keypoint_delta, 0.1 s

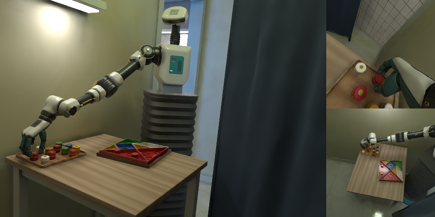R -509 369 984, 0 100 0, -51 0 -86, 31, tips 15 24 124, 24 69 125, 6 70 125, -10 40 66, -22 39 59. Base. Camera 1206, 1 14 99, 100 -9 0

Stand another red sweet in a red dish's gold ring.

R500500500496500495504500507t500504500i500496500m500496500r500500500l501500500
